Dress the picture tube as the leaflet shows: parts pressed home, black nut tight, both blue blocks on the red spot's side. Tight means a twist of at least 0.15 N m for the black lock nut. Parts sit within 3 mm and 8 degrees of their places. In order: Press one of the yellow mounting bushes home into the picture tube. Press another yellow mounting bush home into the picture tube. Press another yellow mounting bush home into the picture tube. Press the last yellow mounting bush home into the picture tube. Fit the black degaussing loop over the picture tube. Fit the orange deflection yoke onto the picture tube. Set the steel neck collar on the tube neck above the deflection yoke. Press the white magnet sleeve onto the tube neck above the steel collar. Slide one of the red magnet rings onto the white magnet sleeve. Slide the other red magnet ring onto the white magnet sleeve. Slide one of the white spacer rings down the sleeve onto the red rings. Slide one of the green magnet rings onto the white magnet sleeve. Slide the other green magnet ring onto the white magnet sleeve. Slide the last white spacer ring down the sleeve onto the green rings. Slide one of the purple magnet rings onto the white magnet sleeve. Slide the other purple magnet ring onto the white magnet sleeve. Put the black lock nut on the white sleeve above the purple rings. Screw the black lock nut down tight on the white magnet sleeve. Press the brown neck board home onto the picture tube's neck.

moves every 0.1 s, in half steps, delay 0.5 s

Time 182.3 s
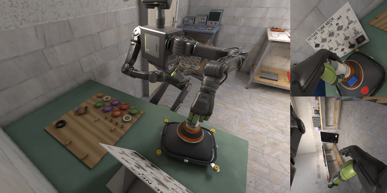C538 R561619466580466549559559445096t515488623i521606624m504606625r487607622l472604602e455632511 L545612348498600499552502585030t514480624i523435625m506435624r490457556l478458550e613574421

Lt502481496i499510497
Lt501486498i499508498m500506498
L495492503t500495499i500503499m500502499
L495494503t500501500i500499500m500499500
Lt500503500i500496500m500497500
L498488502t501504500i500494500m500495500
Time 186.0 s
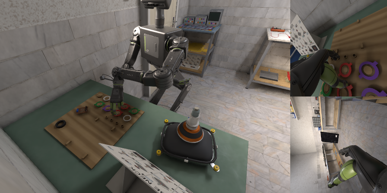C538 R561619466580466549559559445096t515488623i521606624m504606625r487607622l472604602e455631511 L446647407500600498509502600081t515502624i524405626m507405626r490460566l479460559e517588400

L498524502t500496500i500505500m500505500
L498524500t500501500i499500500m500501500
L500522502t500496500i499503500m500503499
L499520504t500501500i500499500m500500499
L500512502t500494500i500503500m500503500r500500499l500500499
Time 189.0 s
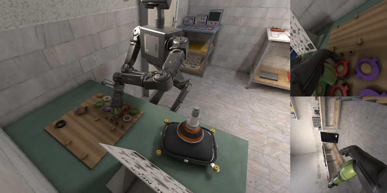C538 R560619466580466549559559445096t515488623i521606624m504606625r487607622l472604602e455631511 L446655407500600498509502600050t515487624i524422625m506422625r490460563l479461557e517592401

L510456497
L534440485500502500500r500499499l500499499e538464475
L570438463500506500500e578458463
L594440451500506500500e609460461
L598438447500506500500
L596434449500508498500
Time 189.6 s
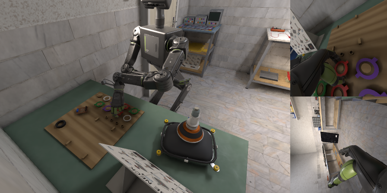C538 R560619466580466549559559445096t515488623i521606624m504606625r487607622l472604602e455631511 L447653406500600498509502600050t515487624i524422625m506422625r490459559l479460554e518591400

L594430453500508498500
L591428454500508500500
L591426456500510500500
L591424456498510498500
L589422456498510498500
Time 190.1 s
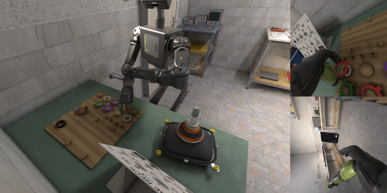C538 R561619466580466549558560445096t515488623i521606624m504606625r487607622l472604602e455631511 L471634393499600498515502599050t515487624i524422625m506422625r490458559l478459553e546580391

L589420456500510500500
L591422456500512500500t501493500i499504500
L591424456500512500500
L591426454500512498500
L592430450500514498500
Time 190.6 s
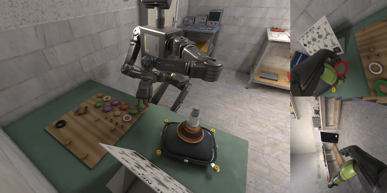C538 R561619466580466549559559445096t515488623i521606624m504606625r487607622l472604602e455631511 L493616381500600498523502597050t515487624i524422625m506422625r490458559l478459553e578572395

L594438447500514500500
L595452443500514500500e541514536
Re501502496 L596468437498516500500e532516531
L583488443498514500500e524510528
L558510458498508498500e517506521
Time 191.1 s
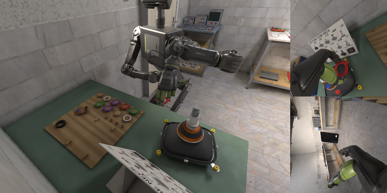C538 R561619466580466549559559445096t515488623i521606624m504606625r487607622l472604602e454631511 L519595367499600498534502594050t516488625i524422626m506423625r490458559l478459553e600571408

L532518476498504498500
L509508491
hold
L498498502
L498498502500500500500
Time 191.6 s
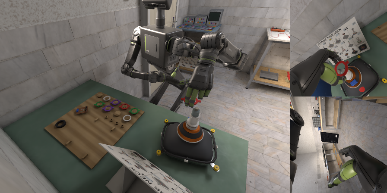C538 R561619466580466549559559445096t515488623i521606624m504606625r487607622l472604602e454631511 L543587351498600498546502589050t516488625i524422626m506423625r490458559l478459553e609573416

L498508502500502500500
L496528501500504500500
L496542501
L498546502500502500500
L498534502
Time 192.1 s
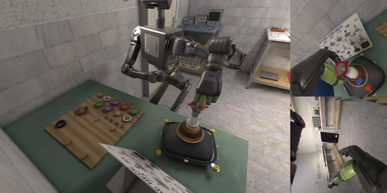C538 R561619466580466549559559445096t515488623i521606624m504606625r487607622l472604602e454631511 L546589349499600498547502588050t516488625i524422626m506423625r490458559l478459553e609574417

L500514502
hold
hold
L498498502
L498500502
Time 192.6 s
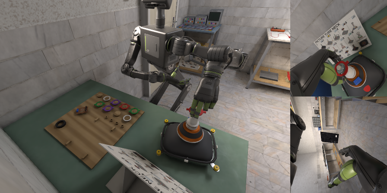C538 R561619466580466549559559445096t515488623i521606624m504606625r487607622l472604602e454631511 L546599349499600498549502587050t516488625i524422626m506423625r490458559l478459553e612574420

L498504502
L498506500
L498508500
L498508502
hold
hold
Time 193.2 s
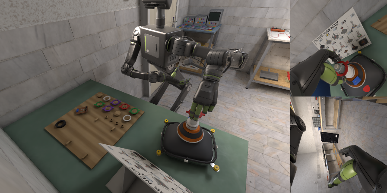C538 R561619466580466549559559445096t515488623i521606624m504606625r487607622l472604602e454631511 L546600349499600498549502587050t516488625i524422626m506423625r490458559l478459553e612574420

hold
hold
L498518502
L498538502
L500544502
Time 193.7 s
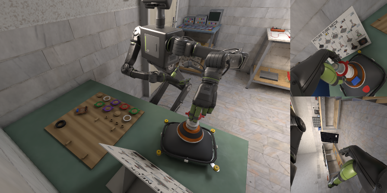C538 R561619466580466549559559445096t515488623i521606624m504606625r487607622l472604602e454631511 L546602349499600498549502587050t516488625i524422626m506423625r490458559l478459553e612574420

L500542502
L498524502
L498506502
hold
hold
L498498502t500495500i500502500m500502500
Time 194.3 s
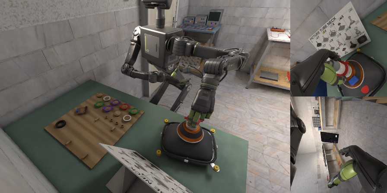C538 R561619466580466549559559445096t515488623i521606624m504606625r487607622l472604602e454631511 L546611348499600498549502587050t516488625i524422626m506423625r490458559l478459553e614574422

L498500502t500498500i500501500m500501500
L498498502t500501500i500499500m500499500e502508502
L500490502t500503500i500497500m500497500
L500466502t500505500i500495500m500495500
L498436502t500515500i500484500m500483500r500501503l500500502
L498406502t500511500m500485500r500502503
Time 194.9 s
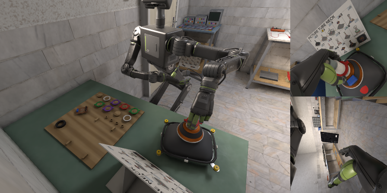C538 R561619466580466549559559445096t515488623i521606624m504606625r487607622l472604602e454631511 L546613348499600498549502587051t516488625i524422626m506422625r490458559l478459553e614574422

L493394507r500502504l501502503
L459440531r500501503l501502503
L422500554500498500500l500501504
L406534566500496498500r500500502
L404546567500496498500
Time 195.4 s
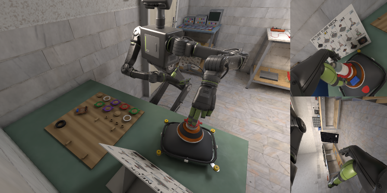C538 R561619466580466549559559445096t515488623i521606624m504606625r487607622l472604602e454632511 L546597349499600498549502587081t515502625i524406626m506406626r490460561l478459555e612574420

L406552567500496500500r500500502
L408554568502494502500r500499501
L410554566502494502500
L412556566500494500500
L412558566500492500500e422502449
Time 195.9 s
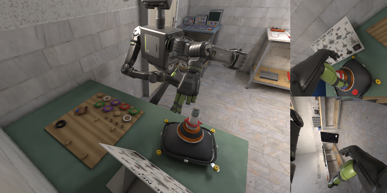C538 R561619466580466549559559445096t515488623i521606624m504606625r487607622l472604602e454632511 L527599362500600498547502588082t515502625i524405626m506405625r490461565l478461559e606572413

Re504496501 L414560567500492500500e412500449
L416558569500492500500e398504451
L418556569500492500500
L418556569500492500500
L417558571500492502500
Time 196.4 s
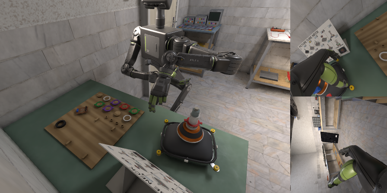C538 R561619466580466549559559445096t515488623i521606624m504606625r487607622l472604602e454631511 L502615380499600498542502591082t515502625i524405626m506405625r491460566l478461559e589572401

L419556575500494502500e372530492
L420552578500494500500
L422548580500494500500
L426544578500494500500
L442532565500496500500
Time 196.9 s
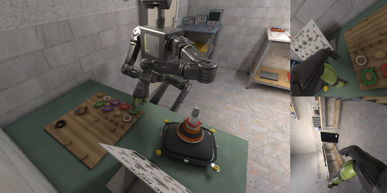C538 R560619466580466549559559445096t515488623i521606624m504606625r487607622l472604602e455631511 L477634401499600498534502594082t515502625i524405626m506405625r491460566l478461559e557577391

L461520549500496500500e440518522
L482508526e470506512
L495500509500500502500e494498501
Le502498498
hold
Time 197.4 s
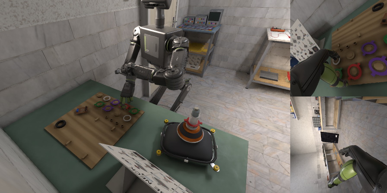C538 R560619466580466549559559445096t515488623i521606624m504606625r487607622l472604602e455631511 L458646421500600498529502596082t515502625i524405626m506405625r491460566l478461559e525587396

L502500502t500495500i500505500m500505500
L500506502500502500500t500491500i500509500
L498514502t499496500i500504500m500505500
L498516502500502500500t499497500i500504500m500505500
L499516504i500500499m500501500
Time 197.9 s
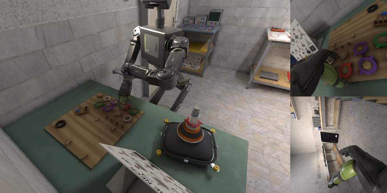C538 R561619466580466549559559445096t515488623i521606624m504606625r487607622l472604602e455631511 L457646423499600498529502596082t515502625i524405626m506405625r491460566l478461559e521588398

L500516502t500494500i500502500m500502500r500500498l501500499
L500518502t501500500i500499500r499500500l501500500
L500518502t500496500i500503500m500505499r500500499l500500499
L501516504t500500499i500501500m500501500r500500501l500500501
Lt500495500i500503500m500502500r500500499l500500499
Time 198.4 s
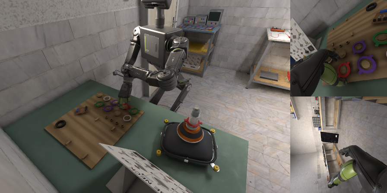C538 R560619466580466549559559445096t515488623i521606624m504606625r487607622l472604602e455631511 L456651423499600498530502595067t515495625i524413625m506412625r491460566l478461559e521590398

L500500502t500501500i500499500m500499500r500500501l500500501
hold
Li500499500m500499500
Lt500496500i500505500m500505500
hold
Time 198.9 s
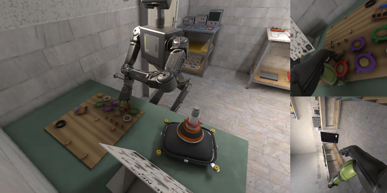C538 R560619466580466549559559445096t515488623i521606624m504606625r487607622l472604602e455631511 L456655423499600498530502595062t515491624i524414625m506414625r490460565l479461559e521592399

L502498502i500505500m500505500
Lt500496500i500505500m500505500
Lt500496500i500505500m500505500
Lt500501500i500505500m500500501
Lt500497500i500501500m500501500
Lt500493499i500501500m500502499r500500497l501500497
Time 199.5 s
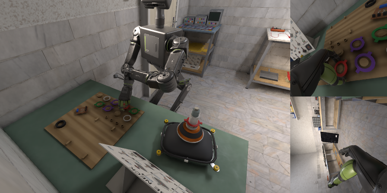C538 R560619466580466549559559445096t515488623i521606624m504606625r487607622l472604602e455631511 L456655423499600498530502595055t515488625i524418625m506419625r490460566l478461560e521592399

hold
Lt501492499i499503499m500503499r500500497
Li499504500m500504500r500500497l500500498
Ll500500498
Lt500494500r500500497l500500498
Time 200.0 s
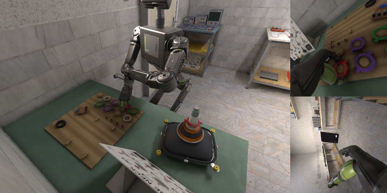C538 R560619466580466549559559445096t515488623i521606624m504606625r487607622l472604602e455631511 L456655423499600498530502595052t515488625i524421626m506421626r490460566l478461560e521592399

L500492500
L505470495500502500500i500504499m500504499r500499498l500499498
L514446484
L538434459500506500500e561452470
L560432432500510500500t500492499r499499499l500499499e602444464
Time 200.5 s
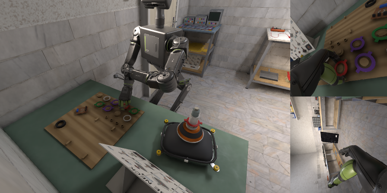C538 R560619466580466549559559445096t515488623i521606624m504606625r487607622l472604602e455631511 L456655423499600498530502595051t515487624i523421626m506421626r490460561l479461555e521592399

L572430421500512500500e625448471
L574426422500512500500e631450484
L573424427500510498500
L572420431500510498500
L574420434500510500500
